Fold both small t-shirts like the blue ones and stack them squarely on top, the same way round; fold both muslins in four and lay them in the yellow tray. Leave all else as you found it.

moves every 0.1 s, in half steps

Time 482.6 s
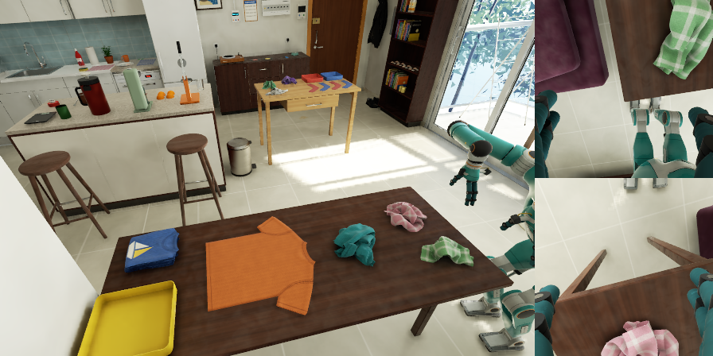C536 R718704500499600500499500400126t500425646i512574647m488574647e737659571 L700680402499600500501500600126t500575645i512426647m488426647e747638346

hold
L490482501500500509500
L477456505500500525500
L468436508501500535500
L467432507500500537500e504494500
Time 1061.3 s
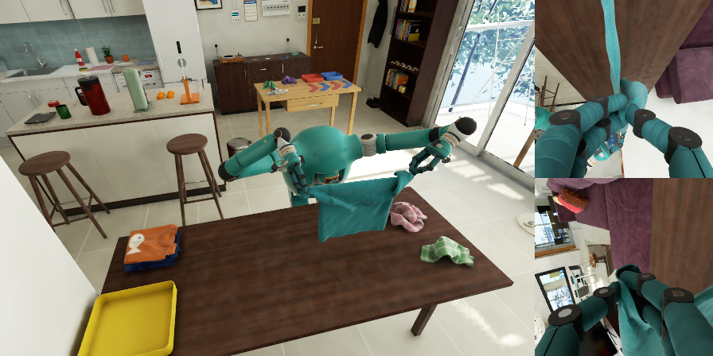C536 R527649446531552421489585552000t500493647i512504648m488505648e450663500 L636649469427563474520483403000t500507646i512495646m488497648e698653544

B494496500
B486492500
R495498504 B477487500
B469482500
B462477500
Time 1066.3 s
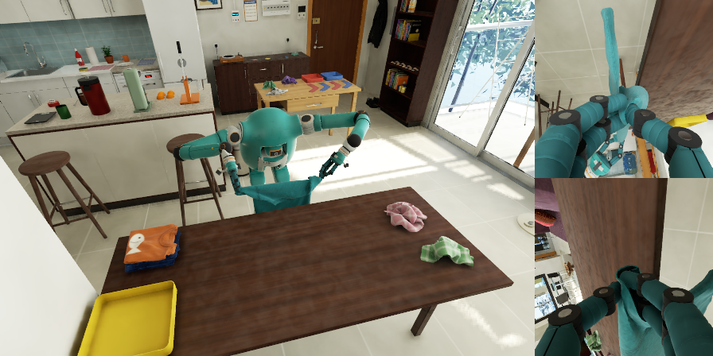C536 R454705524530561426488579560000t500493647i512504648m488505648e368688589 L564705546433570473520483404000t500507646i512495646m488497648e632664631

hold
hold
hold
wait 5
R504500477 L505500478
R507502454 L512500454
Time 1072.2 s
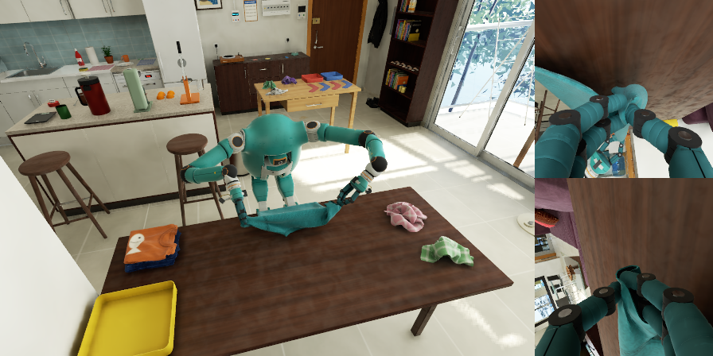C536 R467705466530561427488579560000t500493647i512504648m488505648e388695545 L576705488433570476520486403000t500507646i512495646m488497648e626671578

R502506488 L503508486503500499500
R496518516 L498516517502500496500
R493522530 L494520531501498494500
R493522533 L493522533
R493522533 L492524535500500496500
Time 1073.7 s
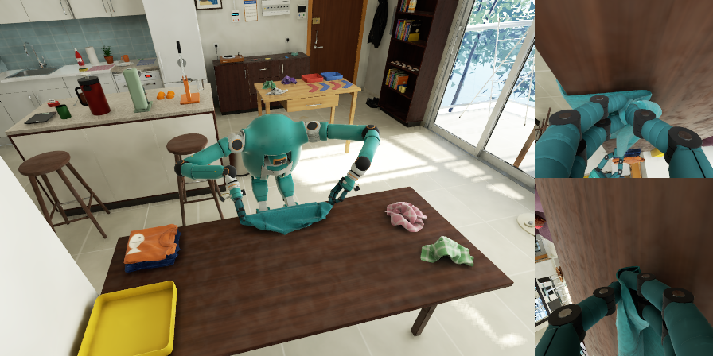C536 R462722489529565430487575564000t500493647i512504648m488505648e377695559 L571722512442578476520485403000t500507646i512495646m488497648e635671594

R493522530 L495520529502500496500
R494518527504500500500 L494518527502498496500
R495514522 L495516525502498496500
R496512523503500499500 L495514522502500496500
R495514522504500502500 L495512522502500496500
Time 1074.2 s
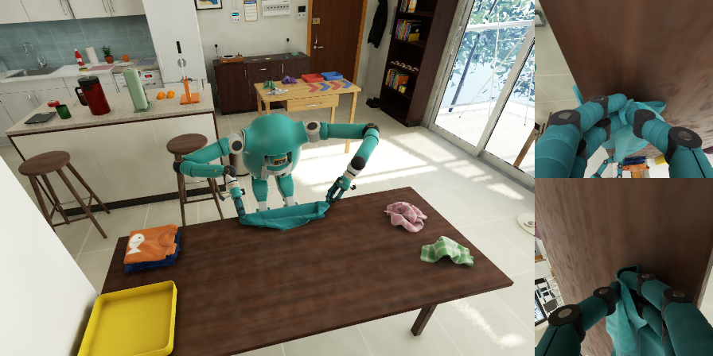C536 R460726496529567432486573567000t500493647i512504648m488505648e374693563 L570726518445580477520486403000t500507646i512495646m488497648e636670598

R495514522504500502500e494498511 L496512523
R496512520e493502512 L497512521499500497500
R497508514503500499500e498502508 L497508514
hold
hold
hold
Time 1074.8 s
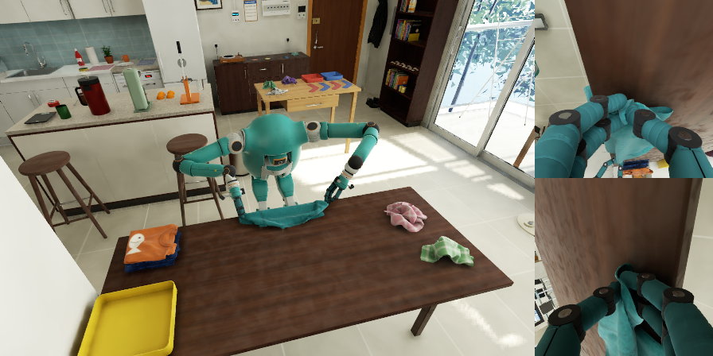C536 R459728500528569433486572568000t500493647i512504648m488505648e373693565 L569728522446581477520486403000t500507646i512495646m488497648e637670600

hold
hold
R497500501 L499500502
hold
hold
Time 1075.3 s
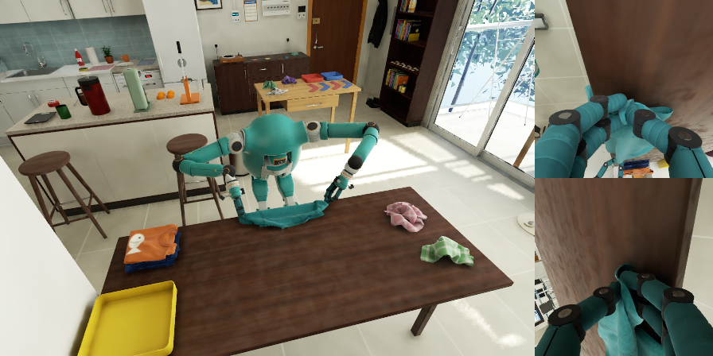C536 R459728500528569433486572568000t500493647i512504648m488505648e373693565 L569728522446581477520486403000t500507646i512495646m488497648e637670600

hold
hold
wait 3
R501500487 L504500489
R502500476 L508500477
R503500470 L511500472e493502480
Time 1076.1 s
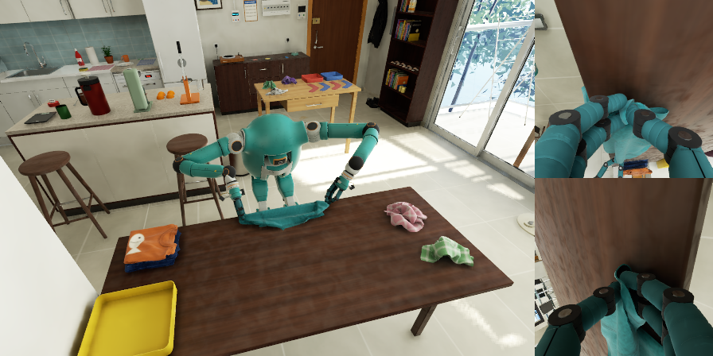C536 R459728497529569433486572568000t500493647i512504648m488505648e373693564 L569728520446581477520486403000t500507646i512495646m488497648e637670599

R501500473 L510500474e493500480
R500500484 L507500483
hold
hold
hold
hold
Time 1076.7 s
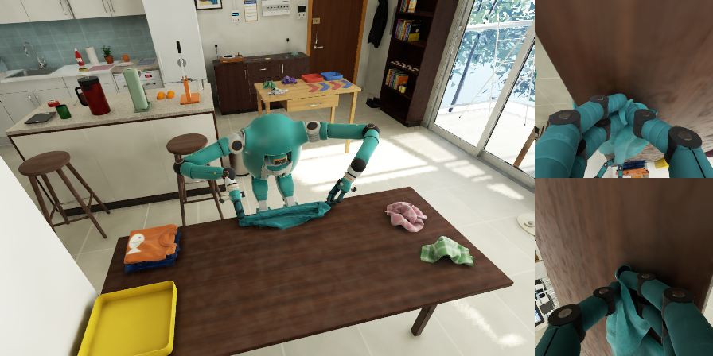C536 R460728494529569433486572568000t500493647i512504648m488505648e375695562 L571728516446581477520486403000t500507646i512495646m488497648e636670596

hold
B508500500
B521500500
R501504494 B536500500
B548500499
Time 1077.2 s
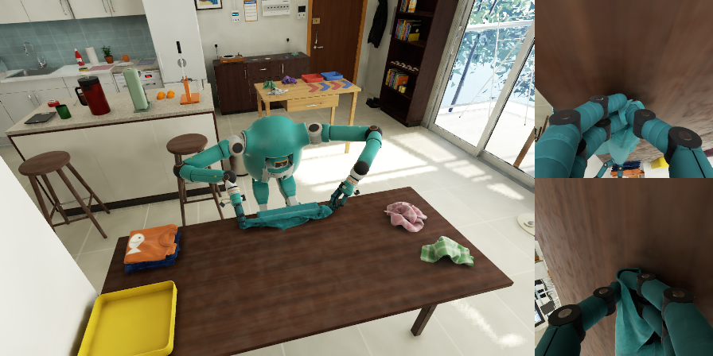C536 R462728483529569433486572568000t500493647i512504648m488505648e376695554 L573728506446581476520485403000t500507646i512495646m488497648e638670589

B557500499
B561500499
B561500500
B557499500
B550499499
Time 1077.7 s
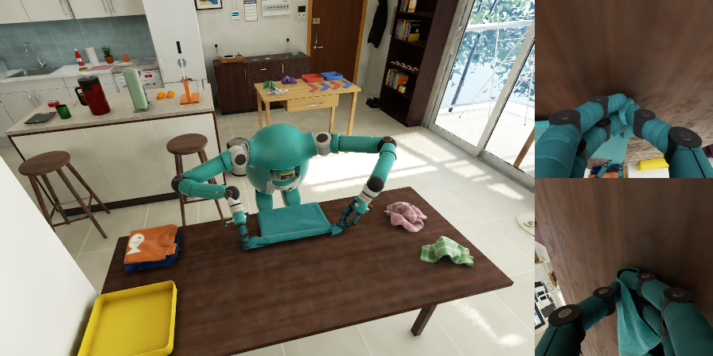C536 R468729452528569433486572568000t500493647i512504648m488505648e383695524 L579729474446581477520486403000t500507646i512495646m488497648e644670557

B540500499
B528500500
B513500500
hold
hold
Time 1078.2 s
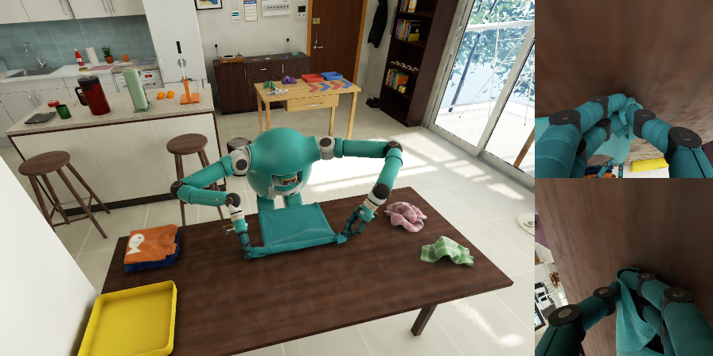C536 R470728442528569433486572568000t500493647i512504648m488505648e385695511 L581728465446581477520486403000t500507646i512495646m488497648e647670544

hold
hold
hold
hold
hold
R501500498 L501500498 B499500500
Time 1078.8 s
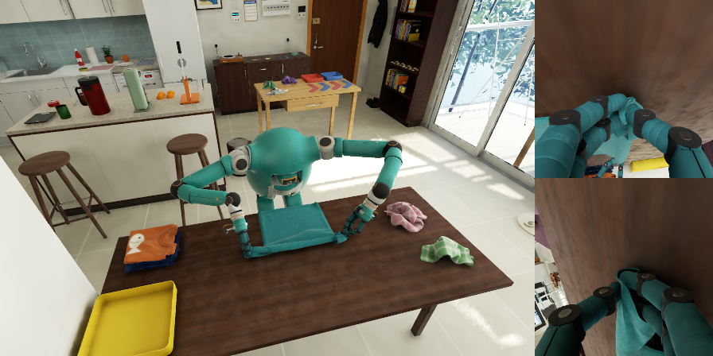C536 R470728443528569433486572568000t500493647i512504648m488505648e385695512 L581728465446581477520486403000t500507646i512495646m488497648e646670545

R500500496 L500500496
R500500496 L500498496 B497500500
R502500492 L502500492 B496500500
R501500489 L503500490 B495500500
R502500488 L505500487 B493500500
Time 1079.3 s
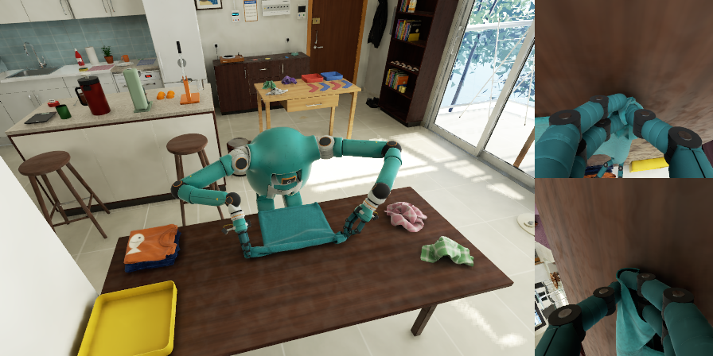C536 R470728442528569433486572568000t500493647i512504648m488505648e386696512 L581728465446581477520486403000t500507646i512495646m488497648e646671545

R504500484 L504500484 B492500500
R503498481 L504498484 B491500500
R504500480 L504498480 B490500500
R505502478 L506500476 B489500500
R504500477 L506500476 B488500500
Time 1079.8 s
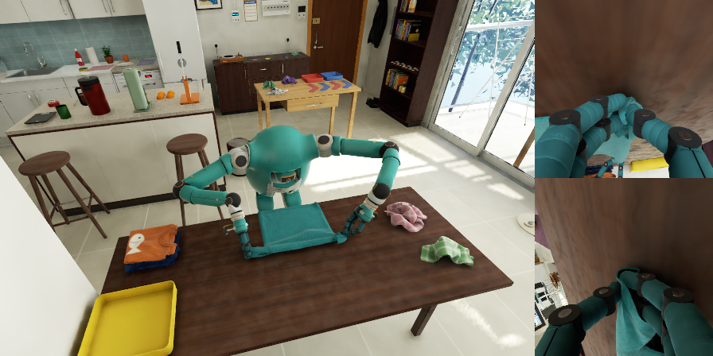C536 R470728442528569433486572568000t500493647i512504648m488505648e387698514 L581728465446581477520486403000t500507646i512495646m488497648e643672546

R505500475 L507500474 B487500500
R506500473 L506500472 B486500500
R505500471 L506500472 B485500500
R506500469 L506498472 B485500499
R506500469 L507498470 B484500499
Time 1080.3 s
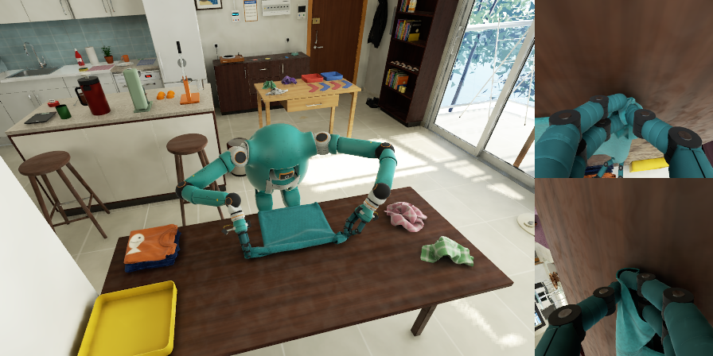C536 R470728442528569433487572568000t500493647i512504648m488505648e389701517 L581728464446581477520486403000t500507646i512495646m488497648e639674548

R507500467 L507500467 B484500500
R507500467 L508500465 B483500500
R507500467 L508500465 B483500500
R507500467 L508500468 B483500500
R507498467 L509500466 B483500500
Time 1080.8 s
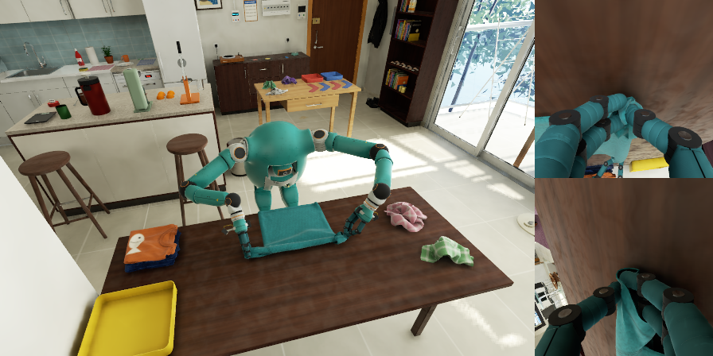C536 R470728442528569433487572568000t500493647i512504648m488505648e392703521 L581728464446581477520486403000t500507646i512495646m488497648e633677550

R507500467 L508500465 B483500500
R507500467 L508500465 B483499500
R507500467 L508498468 B484499500
R506502469 L507500467 B484500500
R506500469 L507500467 B484500500
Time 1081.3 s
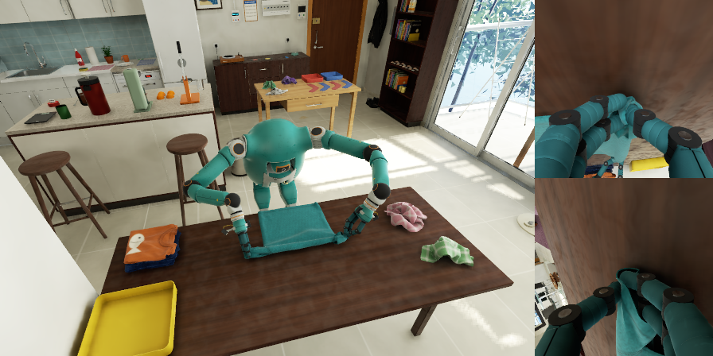C536 R470728442528569433487572568000t500493647i512504648m488505648e395704525 L581728464446581477520486403000t500507646i512495646m488497648e625679551

R507500470 L507500470 B485500499
R505500471 L506498472 B486500499
R504502472 L506500472 B486500500
R505500475 L507502474 B487500500
R505498478499500502500 L505500478 B488500500
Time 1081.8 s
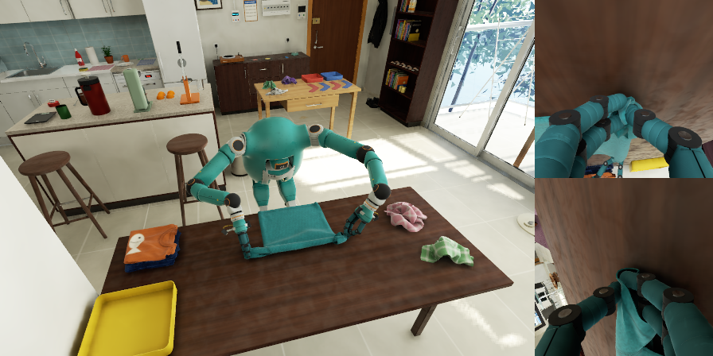C536 R470728442528569433487572568000t500493647i512504648m488505648e398705529 L581728464446581477520486403000t500507646i512495646m488497648e617680552

R505500478 L505500478 B489500500
R502502480 L504500480 B490500500
R502500483 L505500482 B491500500
R503500486 L503500486 B492500500
R502500488 L502500488 B494500500
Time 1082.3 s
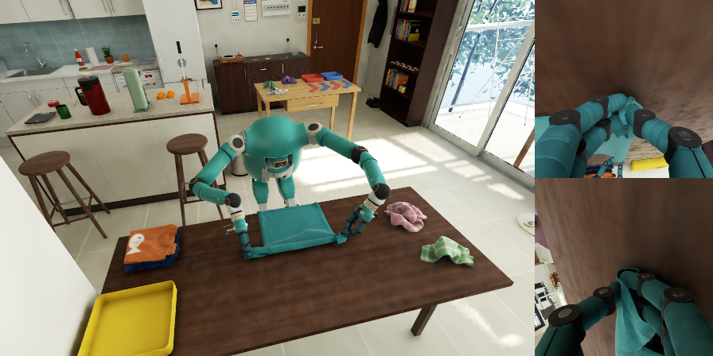C536 R470728442528569433487572568000t500493647i512504648m488505648e401705531 L581728464446581477520486403000t500507646i512495646m488497648e610680552

R501500489 L504500489 B495500500
R500500491 L503500490 B496500500
R500500496
R499500497 B499500500
L501502498
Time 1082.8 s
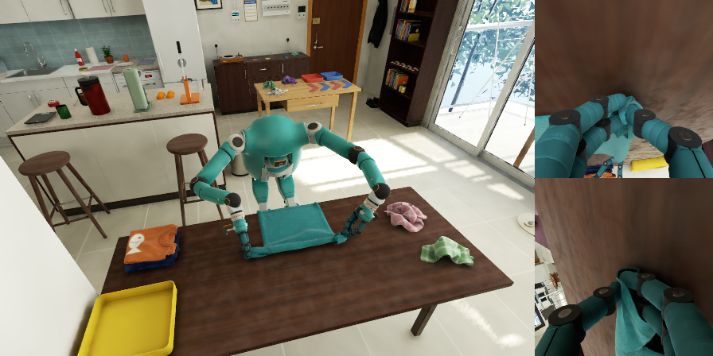C536 R470728442528568433487572568000t500493647i512504648m488505648e402705532 L581728464446581477520486403000t500507646i512495646m488497648e607680552

R500500500
hold
hold
R500474509494500499500 L499474511500500504500
R501450519489500499500 L495450522498500508500
R500438525488498498500 L496436528497500510500
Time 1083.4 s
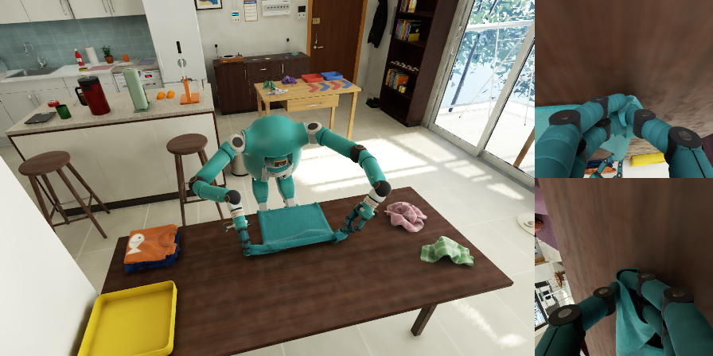C536 R470723444528565430487575565000t500493647i512504648m488505648e400704533 L580723466444579477520486403000t500507646i512495646m488497648e610679555

R500440525488498498500 L494440527498502512500
R496450523488500498500 L495448525499502511500
R495458522488500498500 L495458525500500509500
R496462523488500498500 L495460525498500508500
R495462525489500496500 L495462525498502508500
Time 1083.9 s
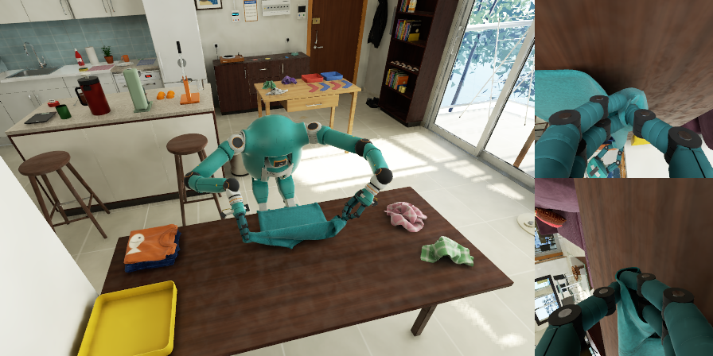C536 R469710450530556423488582555000t500493647i512504648m488505648e394700537 L578710473437574475521486403000t500507646i512495646m488497648e618675562

R495462525489500496500 L496462523498502508500
R495464522488500498500 L497464521501502507500
R498478512 L499478515500502504500
hold
hold
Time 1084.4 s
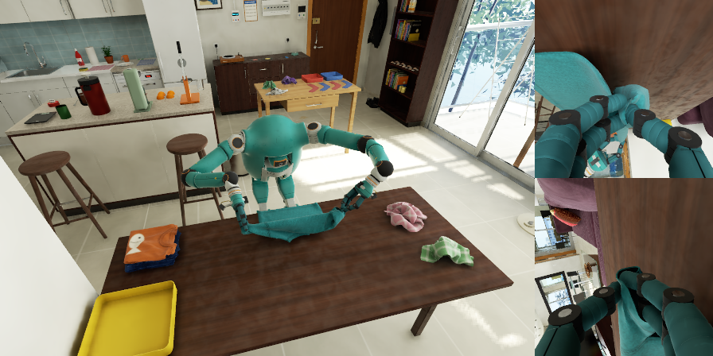C536 R468703455531550419490587549000t500494647i512504648m488505648e390697539 L578703477433570476520486403000t500507646i512495646m488497648e622673566

hold
hold
hold
hold
hold
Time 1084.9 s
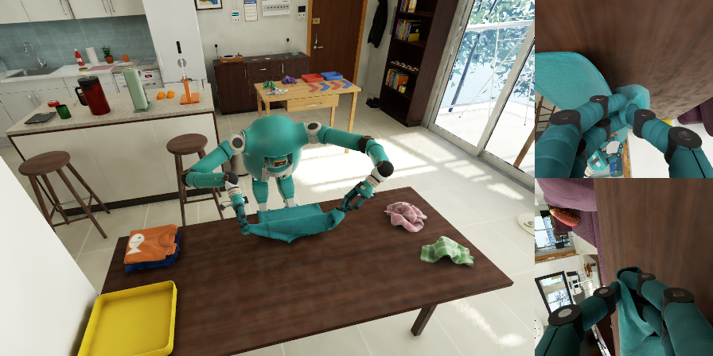C536 R468703455531550419490587549000t500494647i512504648m488505648e390698539 L578703477433570476520486403000t500507646i512495646m488497648e622673565

hold
hold
hold
hold
hold
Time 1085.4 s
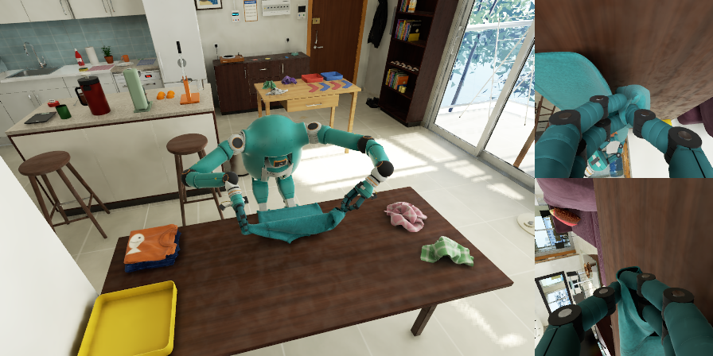C536 R468703455531550419490586549000t500494647i512504648m488505648e390698539 L578703477433570476520486403000t500507646i512495646m488497648e622673565

hold
hold
hold
hold
hold
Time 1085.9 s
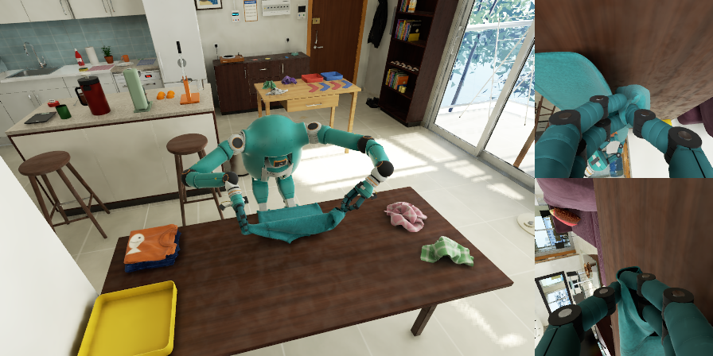C536 R468703455531550419490586549000t500494647i512504648m488505648e390698539 L578703477433570476520486403000t500507646i512495646m488497648e622673565

hold
hold
hold
hold
R497510514 L498506512496500500500
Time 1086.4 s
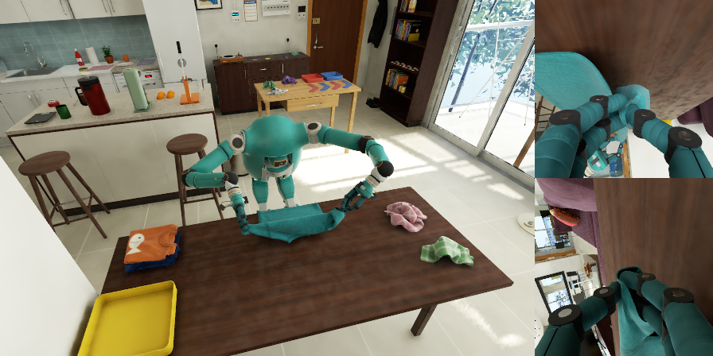C536 R468703455531550419490587549000t500494647i512504648m488505648e390698539 L578703477433570476520485403000t500507646i512495646m488497648e622673565

R494518528 L494512527489500499500
R493522533e480510523 L494516536486500497500
R492522532e483510523 L494516536486500497500
R493522533 L494518536489500499500
R493518533503500499500 L492520535491500500500
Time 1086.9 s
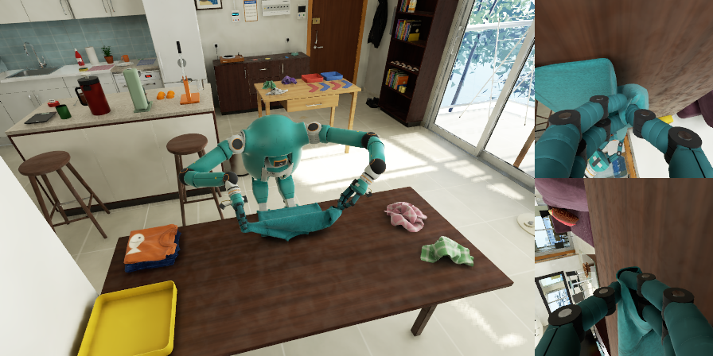C536 R466709464531550419490586549000t500494647i512504648m488505648e385699545 L576707486435568467520474406000t500507646i512495646m488497648e630674577

R493516533 L492518535491500500500
R493518533504500502500 L495518534491500500500
R493518533504500502500 L494518536491502500500
R492516535504500500500 L494518536491502500500
R490518535504500500500 L491520536493500501500
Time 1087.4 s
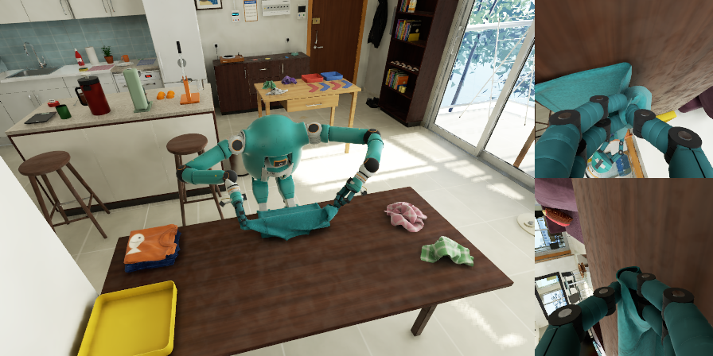C536 R464714473531553421489585552000t500494647i512504648m488505648e381698550 L574712495435566462519466408000t500507646i512495646m488497648e636674588

R491522536506500501500 L493522537493500501500
R493522537506500501500 L493524537493502501500
R493522537506500501500e488496518 L493522537493502501500
R491522536506500501500e487498520 L492524539496500500500
R491522536506500501500 L492524539496500500500
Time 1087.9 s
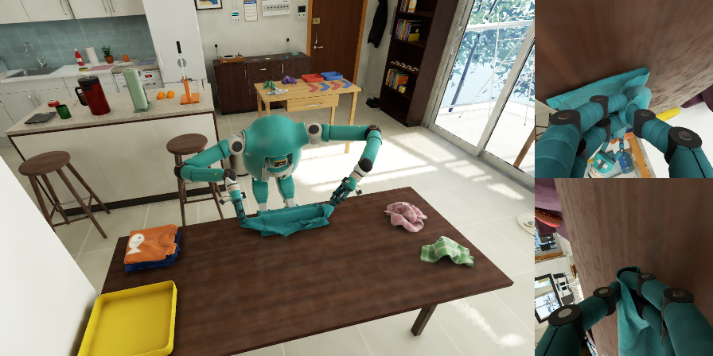C536 R462720483530557424488582557000t500494647i512504648m488505648e377696556 L572718506435563458519460410000t500507646i512495646m488497648e639673598

R493522533508500502500 L495522534496502500500
R494520528508500502500 L495522529496502500500
R494520527510500503500 L494522527497500501500
R494522527511500501500 L494522528497500501500
R494522528511500501500 L495522529497502501500
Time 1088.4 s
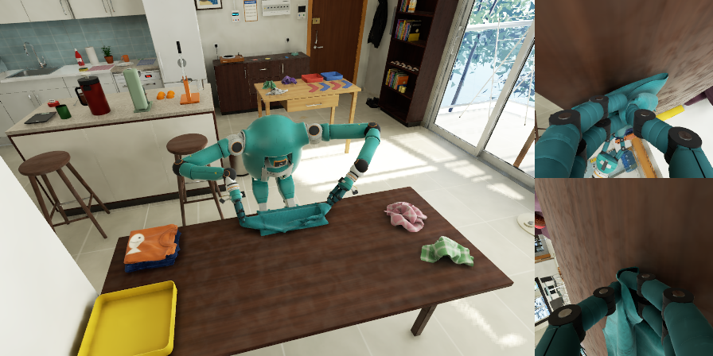C536 R461726491529564429487576563000t500494647i512504648m488505648e374694559 L570724514434561456518457412000t500507646i512495646m488497648e641672604

R493518526508500502500 L496520528497502501500
R496512516 L498512517
hold
L500500500500500500500
hold
hold
L500500500
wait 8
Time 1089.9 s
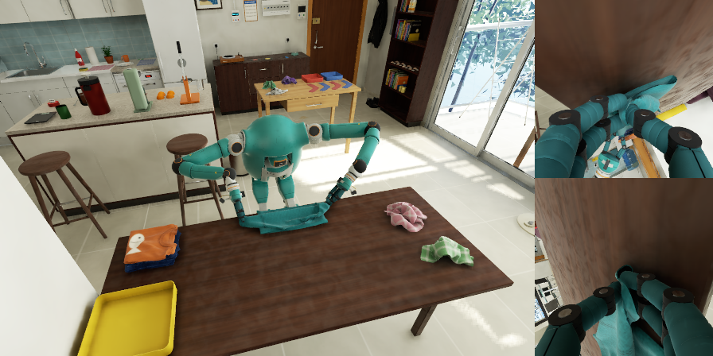C536 R460728494528566430486575565000t500493647i512504648m488505648e373693561 L570726516433560456518456412000t500507646i512495646m488497648e641671607

R502500488 L502500488
R506502473 L506502473501498498500
R507502467 L507502467
R507502467 L508502468499498497500
R506502469 L507500470
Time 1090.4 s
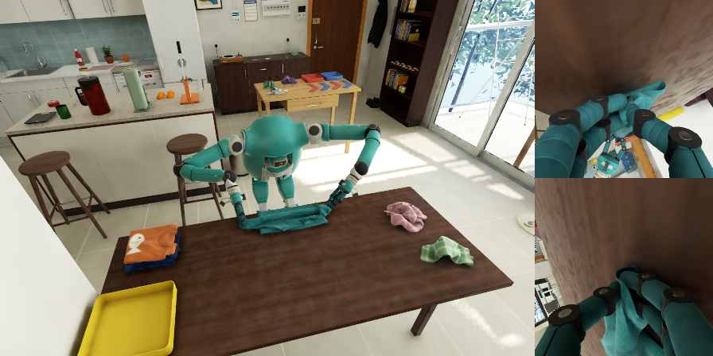C536 R461728487528566430486575565000t500493647i512504648m488505648e376696557 L571727510435561456519456412000t500507646i512495646m488497648e640674602

R507502470 L507500470501498498500e496504475
R507502470 L506502469502498496500
R506502469 L507500467
R506502469e517518482 L506502469499498497500
R506500469e513518484 L507500470
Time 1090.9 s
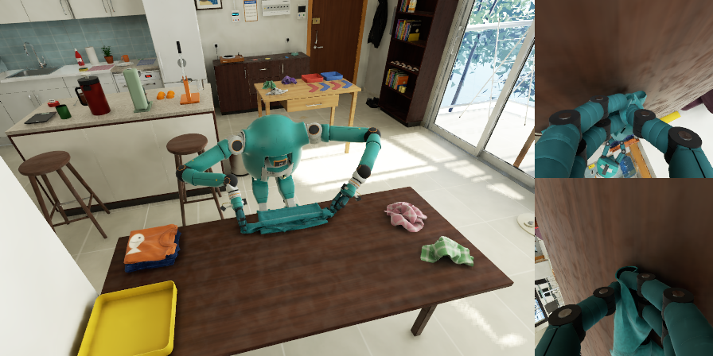C536 R463729479528566430486575565000t500493647i512504648m488505648e380700552 L572727502437563455519456412000t500507646i512495646m488497648e639676596

R506500469 L507500470499498497500
R506500469500500500500 L508500468
R506504469 L507502470502500496500
R506502472 L507500470
R502500483 L503500481501498498500
